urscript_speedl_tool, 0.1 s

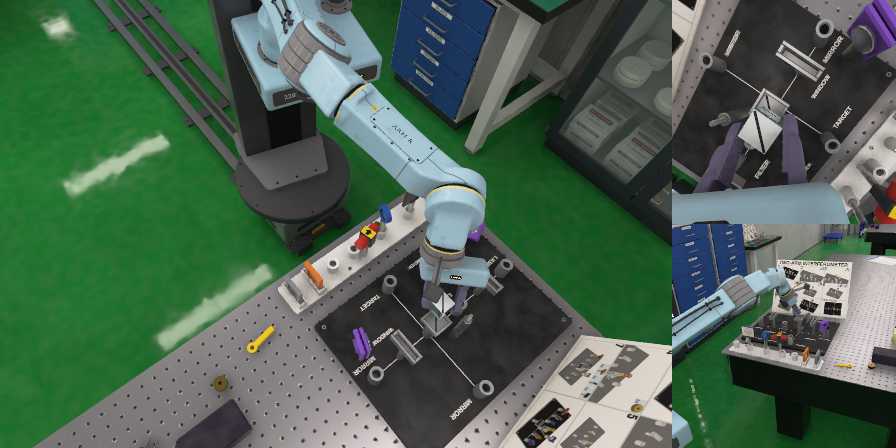R 184 736 275, -7 87 -49, -99 0 12, 41. Camera 860, 3 87 50, 100 -3 0

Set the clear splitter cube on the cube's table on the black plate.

speedl(in_tool([0.000, 0.000, 0.000, 0.00, 0.00, 0.00]), a=5)
rq_move(142)
